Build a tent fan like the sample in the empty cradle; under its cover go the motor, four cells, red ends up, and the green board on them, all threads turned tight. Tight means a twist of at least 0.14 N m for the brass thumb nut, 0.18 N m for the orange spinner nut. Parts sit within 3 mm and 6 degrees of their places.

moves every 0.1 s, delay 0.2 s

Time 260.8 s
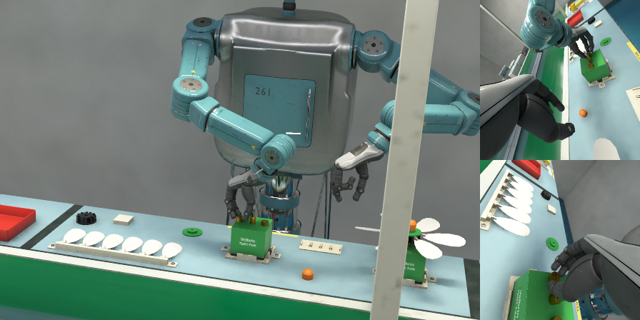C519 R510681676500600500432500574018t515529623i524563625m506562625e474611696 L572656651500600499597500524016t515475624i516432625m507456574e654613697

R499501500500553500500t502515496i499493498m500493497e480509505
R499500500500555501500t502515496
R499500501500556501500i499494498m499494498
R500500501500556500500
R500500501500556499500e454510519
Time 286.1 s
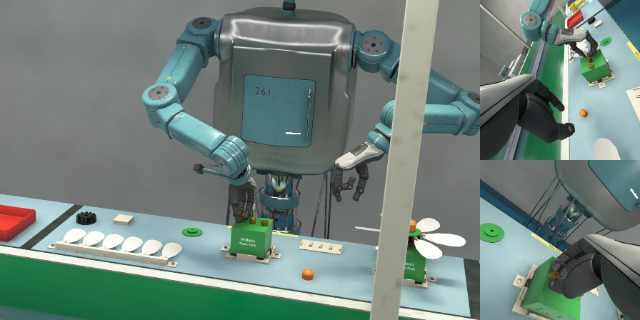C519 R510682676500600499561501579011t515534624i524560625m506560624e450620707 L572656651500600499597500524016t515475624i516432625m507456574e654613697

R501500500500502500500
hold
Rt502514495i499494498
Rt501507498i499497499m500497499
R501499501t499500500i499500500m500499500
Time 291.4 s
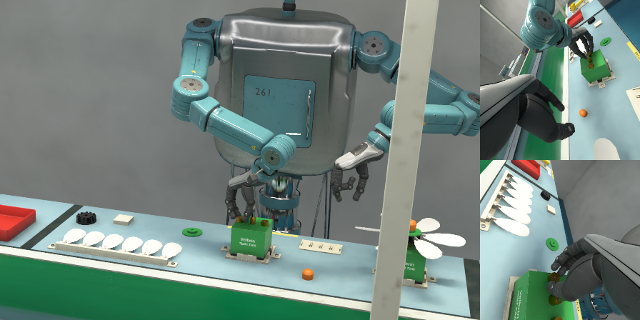C519 R510681676500600500433500574018t515529624i523562625m506562625e474611696 L572656651500600499597500524016t515475624i516432625m507456574e654613697

R499501501500553500500e479503504
R499501501500556499500t502516495
R500501500500557499500i499494498m500493497
R500500500501556500500
R500500500501556500500
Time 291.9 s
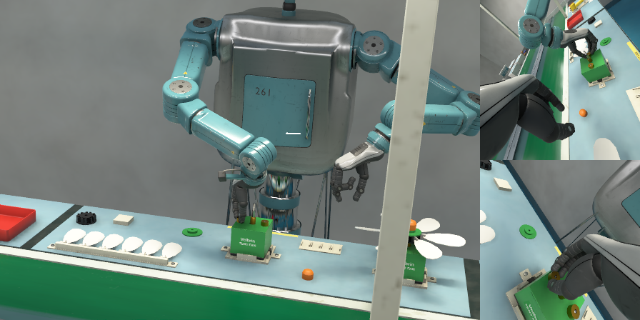C519 R510682676500600499506501600012t515533623i523559625m506560624e463615699 L572656651500600499597500524016t515475624i516432625m507456574e654613697

R500500500500552499500
R500500500500533499500
R500500500500513500500
hold
hold
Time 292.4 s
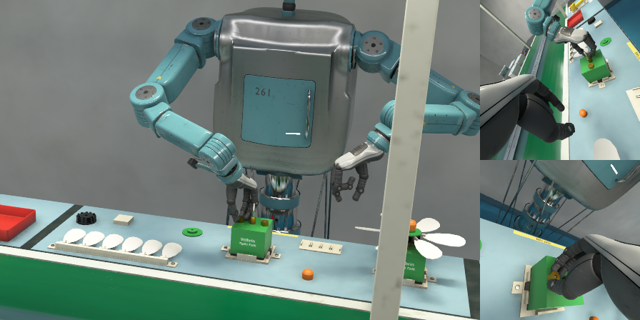C519 R510682676500600500575500566012t515533624i523560625m507560624e447619708 L572656651500600499597500524016t515475624i516432625m507456574e654613697

hold
Rt501508498i500497499m499496499
R501499500500496500500t500499500i500499500m500499500
R500499501500477500500i500501500m500501500
R500500501500457500500t500499500i500502500m500502500e535489480
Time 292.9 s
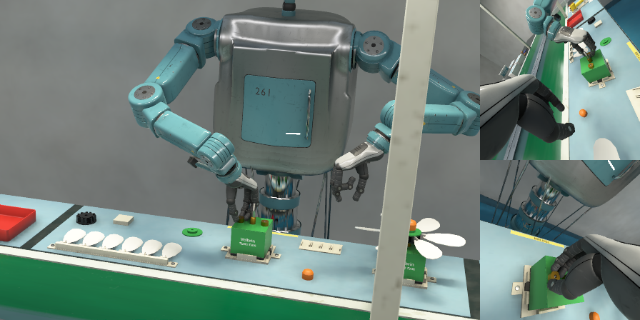C519 R510682676499600500574501567013t515532624i524560625m506560625e448619708 L572656651500600499597500524016t515475624i516432625m507456574e654613697

R500500500500447500500
R500499500500445500500i500501500m500501500
R499499500500444500500
R500499499500444501500
R500500500500444501500e527488492
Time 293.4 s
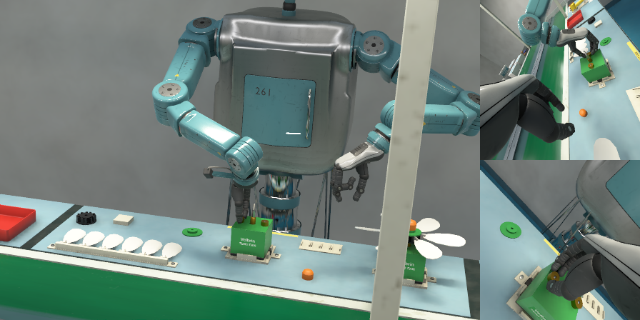C519 R510681677501600500495500600017t516530624i524562625m507562625e466614698 L572656651500600499597500524016t515475624i516432625m507456574e654613697

R499500500500448501500
R499500500500467501500i500501500m500501500
hold
R500500500500498500500
hold
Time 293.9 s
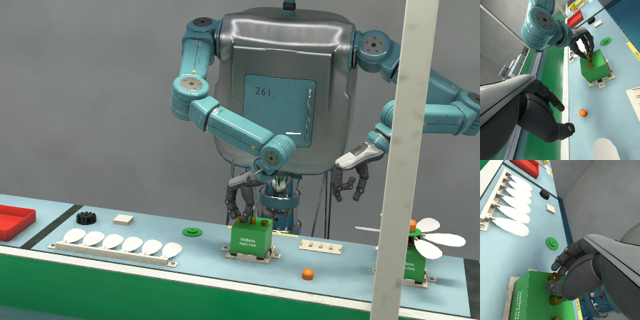C519 R510681676500600500432500573017t516530624i524562625m507563625e474610696 L572656651500600499597500524016t515475624i516432625m507456574e654613697

hold
R500501500t499500500
R500502500500505500500t500505499i500499500m500499500
R501502501500523500500t500511497i499496499m500496499
R501501501500543500500t501517495i499493498m499493497
R500500501500553500500t501516495
